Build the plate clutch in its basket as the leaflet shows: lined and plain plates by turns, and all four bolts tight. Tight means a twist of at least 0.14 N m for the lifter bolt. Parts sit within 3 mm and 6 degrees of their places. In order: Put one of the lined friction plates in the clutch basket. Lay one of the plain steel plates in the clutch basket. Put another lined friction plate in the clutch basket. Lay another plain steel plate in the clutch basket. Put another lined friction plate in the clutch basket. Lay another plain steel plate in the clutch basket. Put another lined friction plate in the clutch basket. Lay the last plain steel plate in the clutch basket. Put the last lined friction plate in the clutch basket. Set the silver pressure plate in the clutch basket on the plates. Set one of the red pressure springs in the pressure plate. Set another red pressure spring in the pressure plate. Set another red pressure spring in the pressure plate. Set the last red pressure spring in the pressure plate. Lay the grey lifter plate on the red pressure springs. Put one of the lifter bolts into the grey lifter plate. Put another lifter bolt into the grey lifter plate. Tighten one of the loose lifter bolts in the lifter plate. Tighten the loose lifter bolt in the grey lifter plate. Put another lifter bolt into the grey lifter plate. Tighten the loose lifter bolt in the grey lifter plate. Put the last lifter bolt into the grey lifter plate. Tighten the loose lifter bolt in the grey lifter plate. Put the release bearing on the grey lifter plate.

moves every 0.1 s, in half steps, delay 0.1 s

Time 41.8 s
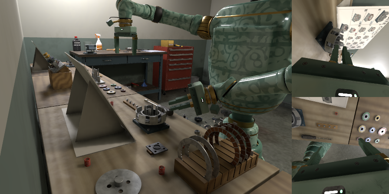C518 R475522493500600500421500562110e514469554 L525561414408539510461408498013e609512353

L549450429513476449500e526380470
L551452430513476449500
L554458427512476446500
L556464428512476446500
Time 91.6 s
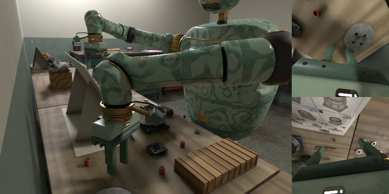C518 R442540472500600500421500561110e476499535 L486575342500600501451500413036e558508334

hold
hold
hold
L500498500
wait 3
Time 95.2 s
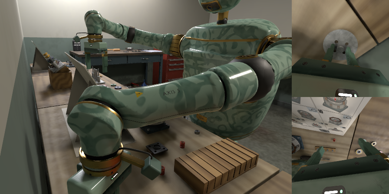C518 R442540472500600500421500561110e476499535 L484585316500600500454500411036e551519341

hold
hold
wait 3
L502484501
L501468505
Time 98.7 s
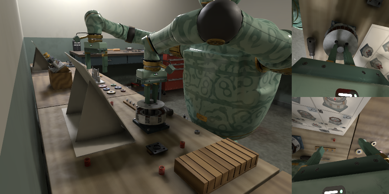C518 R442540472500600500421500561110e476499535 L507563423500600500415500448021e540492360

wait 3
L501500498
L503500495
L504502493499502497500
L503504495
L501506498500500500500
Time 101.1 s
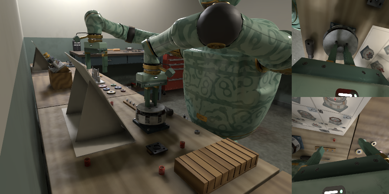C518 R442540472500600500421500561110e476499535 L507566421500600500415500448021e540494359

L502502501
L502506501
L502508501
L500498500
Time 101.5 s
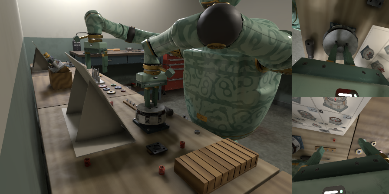C518 R442540472500600500421500561110e476499535 L507566421500600500414500449021e540494359

hold
hold
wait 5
L502496501
L502496501500498500500
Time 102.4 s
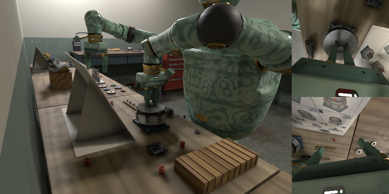C518 R442540472500600500421500561110e476499535 L507566421501600500414500449021e540494359

hold
L500502500
L500506500
L502510501
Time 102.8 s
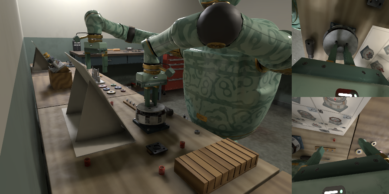C518 R442540472500600500421500561110e476499535 L507566421501600500415500448021e540494359

L500498500
L502498501
hold
hold
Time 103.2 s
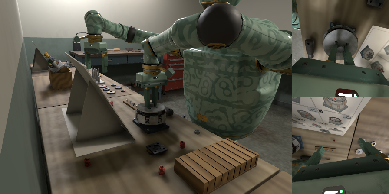C518 R442540472500600500421500561110e476499535 L507566421501600500415501448021e540494359

hold
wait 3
L500496500500502500500
L502496501500504500500
L502498501500506500500
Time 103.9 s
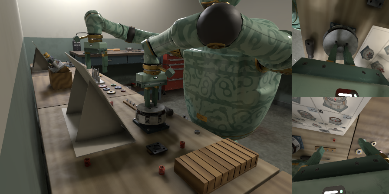C518 R442540472500600500421500561110e476499535 L507566421501600500414501448021e540494359

L502502501
L500506500
L500508500
L500498500
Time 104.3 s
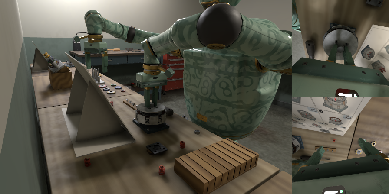C518 R442540472500600500421500561110e476499535 L507566421501600500413500450021e540494359

hold
hold
hold
hold
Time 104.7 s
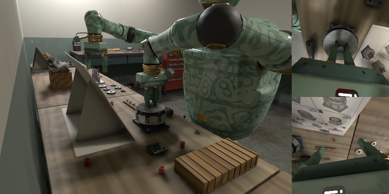C518 R442540472500600500421500561110e476499535 L507566421501600500413501450021e540494359

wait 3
L500496500
L500496500501502503500
hold
L500502500
L500506500
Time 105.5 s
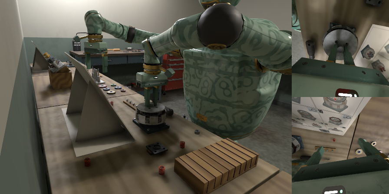C518 R442540472500600500421500561110e476499535 L507566421500600500413500451021e540494359

L500510500
L500498500
hold
hold
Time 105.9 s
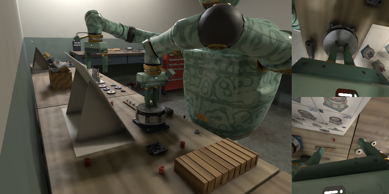C518 R443540472500600500421500561110e476499535 L507566421500600500413500451021e540494359

hold
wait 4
L500496500
hold
L500498500500498500500
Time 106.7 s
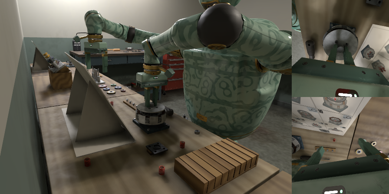C518 R442540472500600500421500561110e476499535 L507566421500600500413500451021e540494359

L500502500
L500506500
L502510501
L500498500
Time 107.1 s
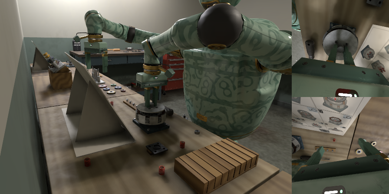C518 R442540472500600500421500561110e476499535 L507566421500600500413500450021e540494359

hold
hold
hold
hold
hold
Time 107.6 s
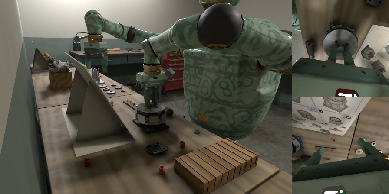C518 R442540472500600500421500561110e476499535 L507566421500600500413500450021e540494359

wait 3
L500496500
hold
L502500501499500502500
L502506501
L500508500
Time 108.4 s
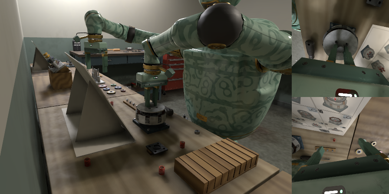C518 R442540472500600500421500561110e476499535 L507566421500600500413500450021e540494359

L500498500
hold
hold
hold
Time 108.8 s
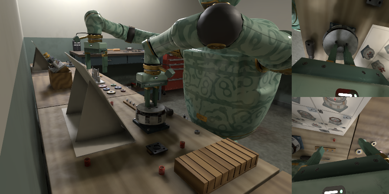C518 R442540472500600500421500561110e476499535 L507566421500600500413500450021e540494359

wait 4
L502496501
L502496501498498499500
hold
L502502501
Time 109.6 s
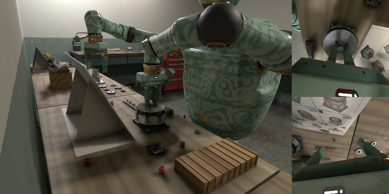C518 R442540472500600500421500561110e476499535 L507566421500600499414500449021e540493359

L502506501
L500510500
L500498500
hold
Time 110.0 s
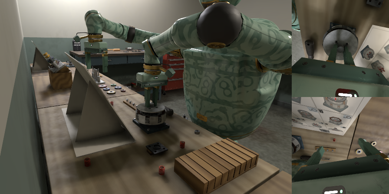C518 R443540472500600500421500561110e476499535 L507566421500600499414499449021e540494360

hold
hold
hold
hold
hold
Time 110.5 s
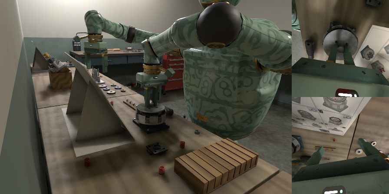C518 R442540472500600500421500561110e476499535 L507566421500600499414500449021e540493360

hold
L502496501502498501500
L503496499
L503498499500496500500
hold
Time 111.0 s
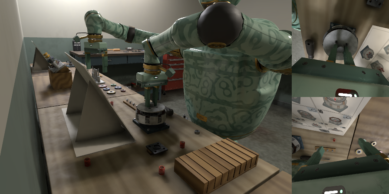C518 R442540472500600500421500561110e476499535 L507566421500600500414500448021e540493359

L500502500
L501504498
L503506499
L502508501
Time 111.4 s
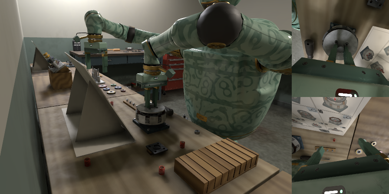C518 R442540472500600500421500561110e476499535 L507566421500600500415500447021e540494359

L500510500
L500510500
L502510501
L502510501
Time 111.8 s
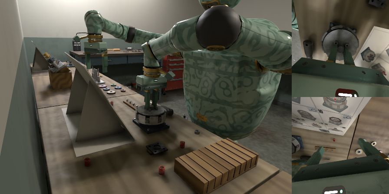C518 R442540472500600500421500561110e476499535 L507569421500600499415500447021e539495359

L502508501
L500508500
L500510500
L501508498
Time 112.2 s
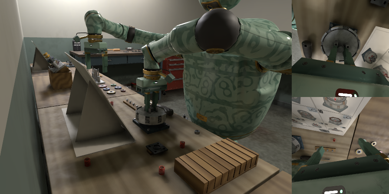C518 R442540472500600500421500561110e476499535 L507570421501600500415500447021e539496359

L500498500
hold
hold
hold
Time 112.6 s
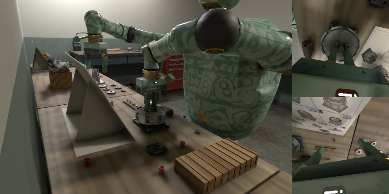C518 R442540472500600500421500561110e476499535 L507570421500600500415500447021e539496359

hold
hold
L503500499500500500511
hold
hold
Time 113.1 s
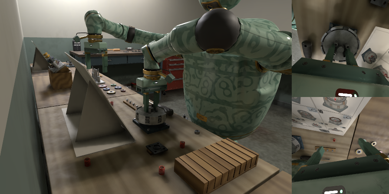C518 R442540472500600500421500561110e476499535 L507571421500600500415500447032e539496359

hold
L500492500
L500470500
L507454492498508499500
L528460468490528494500
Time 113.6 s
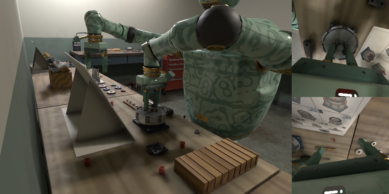C518 R442540472500600500421500561110e476499535 L507567421500600499415500448032e540495359

L544474444482546492500
L550484434479554492500
L549490431476556493500
L546496432475556495500
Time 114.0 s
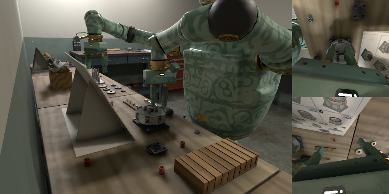C518 R442540472500600500421500561110e476499535 L515562409502599487402499478032e544489354

L546504432476556498500
L544516433475556499500
L543524434474556501500
L541530438475556504500e527530460
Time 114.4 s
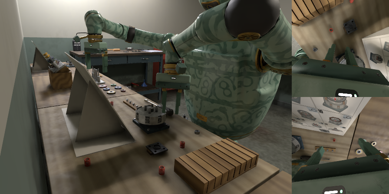C518 R442540472500600500421500561110e476499535 L524563395493595471402499519032e550489347

L539536441476554505500e531542455
L533546447480550507500
L526546459484540507500
L515528478491520504500
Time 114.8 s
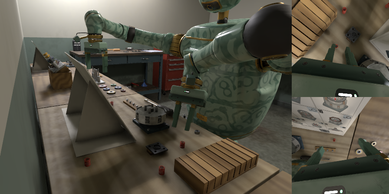C518 R442540472500600500421500561110e476499535 L530572383476590463416500554032e556497337

hold
hold
L502500501500500500500
hold
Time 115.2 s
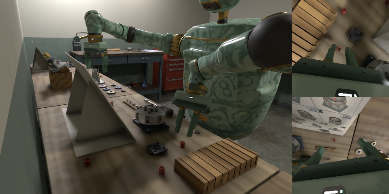C518 R442540472500600500421500561110e476499535 L531574382473588462419500558032e558501335

hold
L500498500
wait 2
L500522500
L500544500
